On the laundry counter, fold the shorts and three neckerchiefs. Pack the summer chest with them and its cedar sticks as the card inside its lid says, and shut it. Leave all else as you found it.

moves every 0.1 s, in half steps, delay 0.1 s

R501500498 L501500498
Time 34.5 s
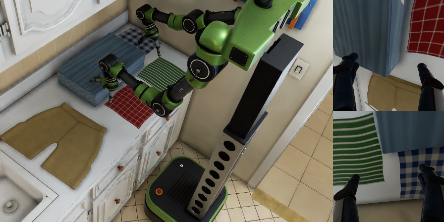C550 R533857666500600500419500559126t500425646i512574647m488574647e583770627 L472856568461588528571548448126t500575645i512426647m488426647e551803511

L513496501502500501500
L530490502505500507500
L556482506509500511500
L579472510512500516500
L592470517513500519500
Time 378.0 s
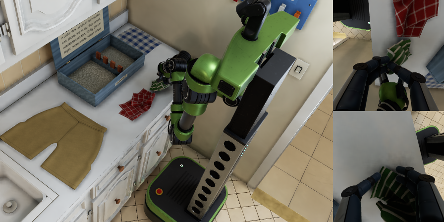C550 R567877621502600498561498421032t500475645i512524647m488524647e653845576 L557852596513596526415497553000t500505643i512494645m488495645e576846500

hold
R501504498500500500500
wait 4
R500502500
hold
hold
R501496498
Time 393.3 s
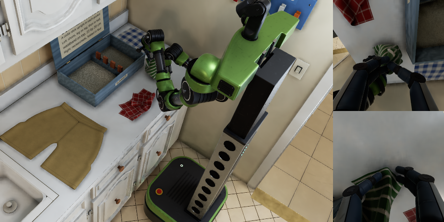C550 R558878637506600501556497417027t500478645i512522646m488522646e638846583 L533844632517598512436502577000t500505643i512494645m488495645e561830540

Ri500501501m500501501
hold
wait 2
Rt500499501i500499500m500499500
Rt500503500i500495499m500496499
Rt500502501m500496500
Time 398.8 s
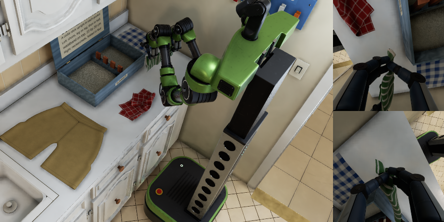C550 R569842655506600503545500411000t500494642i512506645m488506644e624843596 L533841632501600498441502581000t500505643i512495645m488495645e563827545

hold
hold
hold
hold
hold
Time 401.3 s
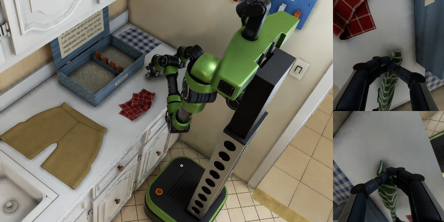C550 R579868646488597523549526417000t500494642i512506645m488506644e659844567 L541868621485597521443474578000t500505642i512495645m488495645e574843514

R522530469506498505500 L519530469506500505500
R522530469506498505500 L519530469505500504500
R522530469506498505500 L521528467505500504500
R521528467505498504500 L522528469507500504500
R521526467505498504500 L521526467507500504500
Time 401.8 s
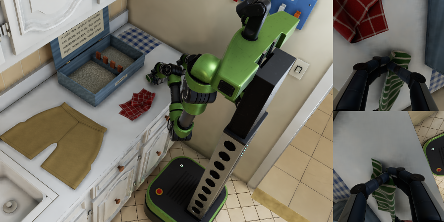C550 R584874639484595527550531419000t500494642i512506645m488506644e671840561 L546874614482595525444469577000t500505642i512495645m488495645e576845503

R519522472505498504500 L518524473
R514518478 L514518478503500503500
R509512487
hold
hold
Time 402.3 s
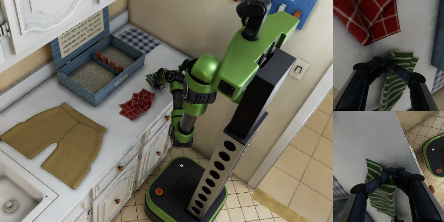C550 R586877635482594529550534420000t500494642i512506645m488506644e677837558 L548877610480594528445466576000t500505642i512495645m488495645e577846497

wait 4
R499502502
hold
hold
hold
R504502493 L504504493
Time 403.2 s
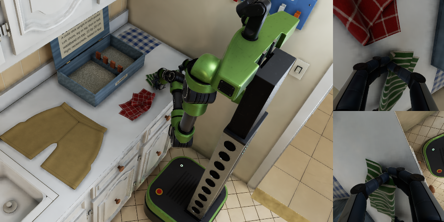C550 R586877636482594529550534420000t500494642i512506645m488506644e677837558 L548877610480594528445466576000t500505642i512495645m488495645e577846497

R508504488 L509506487
R510506482 L510506482
R510506482 L510506482
R510504485t500511495i500490496m500491496 L508506485t500488493i500510495m500511494
R509504489t500499501i500501500m500501500 L508504488t500500499i500500499m500500499
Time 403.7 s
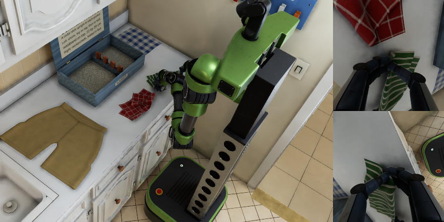C550 R588878633482594529550534420000t500494642i512506645m488506644e680835558 L550878607480594528445466576000t500505642i512495645m488495645e578846494

R506502490t500488503i500511502m500511502 L508502491t500513503i500488502m500488502
R506502490t500489504i500509502m500510502 L508500491t500510503i500491502m500491501
R506498490t500484503i500514502m500515502 L506498490t500517503i500484502m500484501
R508496488t500494502i500506501m500506501 L508496488t500506502i500494501m500494501
R509488487t500493500i500508500m500507500 L509490487t500508500i500492500m500492500
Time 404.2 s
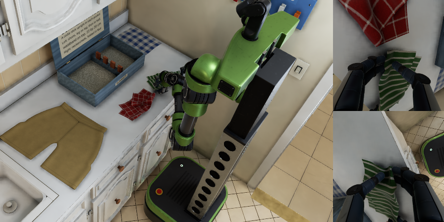C550 R589877631482594529550534420022t500480646i512519647m488519647e683834557 L552877605480594528445466576022t500520646i512481647m488481646e578846492

R509482487t500497500i500503500m500503500 L509482487i500496500m500496500
R508476488t500496500i500504500m500504500 L508474488t500504500i500496500m500496500
R506472490t500497500i500503500m500503500 L505470491t500503500i500497500m500496500
R504464493498502499500t500496500i500504500m500504500 L502462494497498497500t500503500i500497500
R500460497494504498500 L500456494492494493500
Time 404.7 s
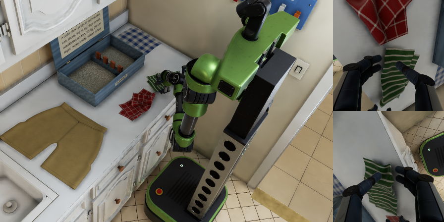C550 R591872628482594529550534420031t500475646i512524647m488524647e686833558 L553872603480594527445466576032t500525645i512476647m488476646e578846491

R493458508490506494500t500494500i500506500m500506500 L493454496486488488500
R486462517484510491500t500497500i500503500m500503500 L486458495480484483500i500499500m500499500
R478466526481512489500t500494500i500507500m500507500 L477462496477482480500
R470468535478512489500t500497500i500503500m500503500 L471466493477482480500
R460472545478510489500t500493500i500508500m500508500 L470474495479484484500
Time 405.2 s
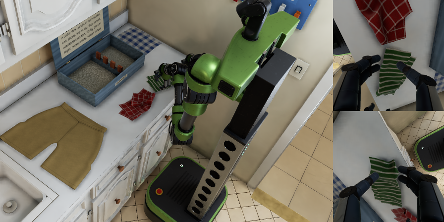C550 R588863632490598519545521413045t500468646i512531647m488531647e671840563 L550862601490599513433483573035t500527645i512475647m488474646e577845503

R457476552479510490500t500497500i500503500m500503500 L474482496484486488500
R458484551482508490500t500494500i500506500m500506500 L484490497490492494500
R466490542488508492500 L493496499495496496500
R479496524
R491498511497502497500
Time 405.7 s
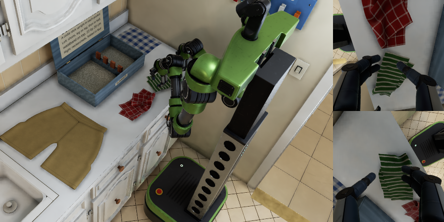C550 R580860641497600507541508409057t500462646i512537647m488537647e650846575 L546860601495600505428493569035t500527645i512474647m488474646e575844510

R499500502 L503502497
Rm500501500
hold
R501502498500502500500t500501500i500499500m500499500 L500502500
R502506501500506500500 L498506506500496500500
R503512505499514502500t500503500i500497500m500496500 L494512510498490499500t500499500i500501500
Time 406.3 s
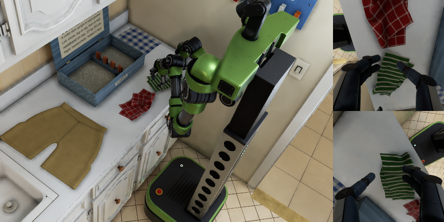C550 R580860642498600506540507409058t500462646i512537647m488537647e649846576 L547860601495600505428493569035t500527645i512474647m488474646e575844510

R505520510497522500500t500507499i500495499m500495499 L489518522498480496500m500501500
R507526514494530500500t500503500i500497500m500497500 L485524529498474496500m500501500
R507528514494534500500t500505499i500496499m500496499 L482528535498470496500t500496499i500503499m500503499
R508530515496536499500t500512498i500490499m500490499 L482530535498470496500t500500501i500501500m500500501
R508530515496536499500t500502500i500499500m500499500 L481530534497470495500t500497499i500503499m500502499
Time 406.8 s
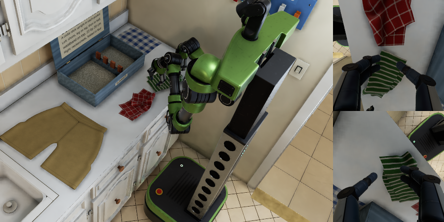C550 R581864644498600503522504402047t500467645i512532646m488532646e647846577 L544864607497600503417496556031t500524645i512476646m488476646e573842518

R508530515496536499500t500508498i500493499m500494499 L482528532497470495500t500500501i500501500m500501500
R508530515493536499500t500500501i500498501m500498501 L481528534498470496500
R508528515493536499500t500505500i500496500m500496500 L482528535498470496500t500501500i500499500m500499500
R508528515494536500500t500511497i500491498m500491498 L482530535498470496500t500496499i500502500m500502500
R508528515496534499500t500502500i500496500m500496500 L484528534498470496500t500499499i500499500m500499500
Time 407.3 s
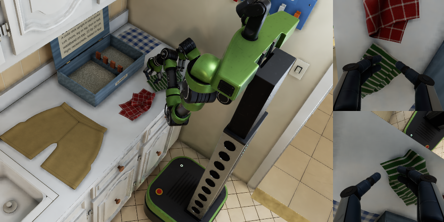C550 R582871648499600499494499400033t500475645i512526646m488526646e644846580 L540870614501600500407501536030t500524646i512477646m488477646e571838528

R508524512496530499500t500504499i500495499m500496499 L485524527497474497500t500496499i500502500m500502500
R506518508496522499500t500496502i500501501m500501501 L489518519497480497500t500501501i500500501m500501501
R503512503498514499500t500503500i500497500m500497500 L495510512t500501501
R502506501t500497501i500501501m500501501 L499506504
Rt500504500i500497500m500497500 L500502500
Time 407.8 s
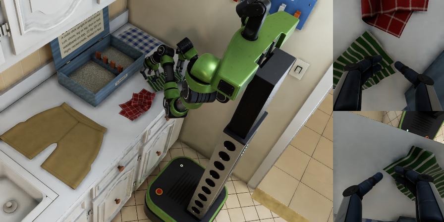C550 R583875650499600496476496403023t500480644i512520646m488521646e641846582 L537875620503600499402504521028t500523646i512478647m488478647e569835534

Rt500497501i500502501m500501501
hold
L501502498
R500506497500502500500m500501500 L503506497502502501500
R500512494500504500500t500500501i500499500 L503512497502506501500i500501500
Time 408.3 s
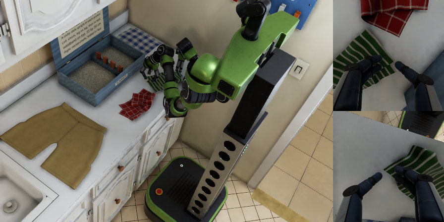C550 R583875650500600497475497403027t500477645i512522647m488521647e641846582 L537875620503600499402503521028t500523646i512478647m488478647e569835534

R498520490500506500500i500499500 L504518498502510501500
R498524487500508500500t500501500 L505522497500514500500
R498524490500508500500 L505522497500514500500
R499520492500508500500 L504518498500512500500
L501512498
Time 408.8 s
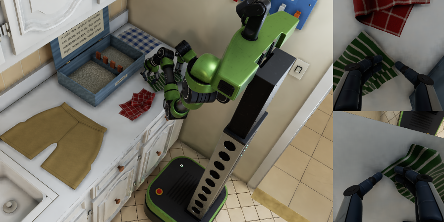C550 R583879649500600497470497405026t500478646i512521647m488522646e642846581 L538879619503600499405503530027t500523646i512479647m488478647e570837531

L501506498
hold
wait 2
R501504498 L501504498
L501506498
R500506497 L501510498
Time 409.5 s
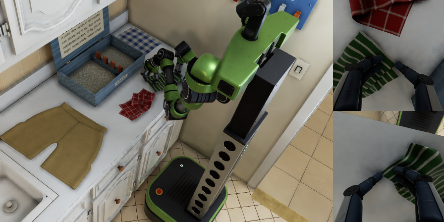C550 R583880648500600497469497405025t500478645i512521647m488522646e642846581 L538880619503600499405503531027t500523646i512479647m488478647e570837531

R500506497 L501510498
R500508497t500499500 L501510498
Rt500502500i500498500m500498500 Lt500499500i500501500m500501500
R500506497t500503499i500497499 L503510497t500496499i500504499m500504499
R498506496499500502500t500506498i500495498m500496499 L504510495t500494498i500505498m500505498
R500506494t500508498i500494499m500495499 L507508495t500492497i500506498m500506498
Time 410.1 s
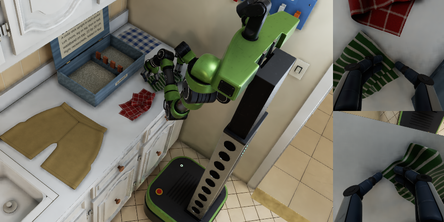C550 R583880648500600497469497405023t500479645i512519646m488520646e642846581 L538880620502600499405502531025t500522645i512480646m488480647e570837531

R498506493i500496499 Li500505499m500505499
R500504494i500497499m500496499 L505506497t500496499
R500504494t500503499i500497499m500496499 L505506497t500498500
R500504494m500497500 L505506497t500498500i500502500m500502500
R498504493t500502500 L505506497t500498500m500502500
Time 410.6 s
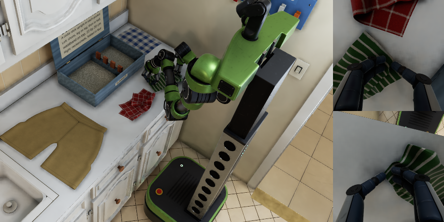C550 R582881647499600497469496405010t500487643i512513645m488515645e643846580 L539881619503600499405503531011t500514643i512487645m488486645e570837530

R498504493 L505508497t500498500i500501500
R498506493t500502500i500499500m500499500 L505506497t500498500i500501500m500501500
Ri500498500 L505506497
R498504493t500502500 L507506495t500498500i500501501m500501501
R498504493m500500501 L507508495
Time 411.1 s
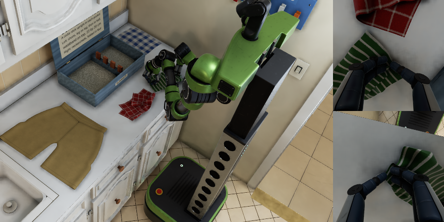C550 R582881646499600497469497405005t500489643i512511644m488512644e643846580 L540881619502600499405503531006t500512643i512490644m488489644e571837530

R499506492i500499500 L507508495
Rt500501500i500499500m500499501 L505508497500500500500t500498500i500500501m500500501
Rt500502500
R500504497i500499501 L503508497t500498500i500500501m500500501
Rm500500501 Lt500498500
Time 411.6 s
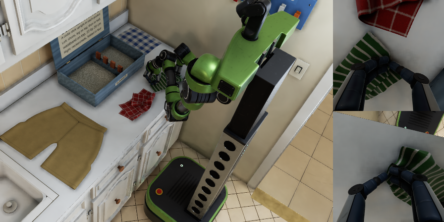C550 R582881645499600497469497405001t500490643i512510644m488509644e644846580 L541881619502600499405502531002t500511643i512492644m488491644e571837530

Ri500498500 Lt500497500
Rt500502500m500500501 Li500500501m500501500
Ri500498500 Lt500497499
Rt500504499i500496499m500498500 Lt500495498i500503499m500503499
Rt500510495i500491497m500492497 Lt500488494i500508497m500509497
Rt500516492i500487495m500488495 L500506497t500483491i500512495m500513495
R500500500t500515492i500487494m500488495 L500504497
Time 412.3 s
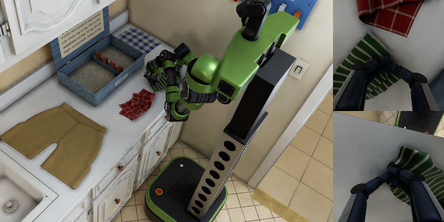C550 R582881645499600497469496405000t500496641i512506644m488505643e644846580 L541881618502600499405502531000t500505641i512496643m488493644e571838530

R500496500 L500498497t500486493i500510496m500512495
R500490500i500487494 L501492498
R501482498t500511494m500490496 L501484498m500512495
R501472498 L503474497
R500466500 L503466497t500487493m500513494
